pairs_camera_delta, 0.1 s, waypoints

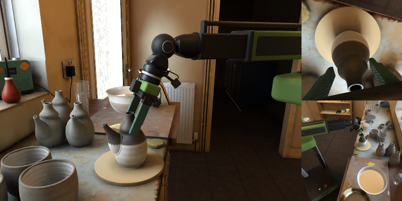R -61 76 689, -39 92 11, 30 24 -92, 79. Camera 388, 0 -97 -26

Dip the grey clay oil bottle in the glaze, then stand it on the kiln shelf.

position x=+0 y=-1 z=+0 rotation rx=+0.1 ry=+0.2 rz=+0.5 grip=+18
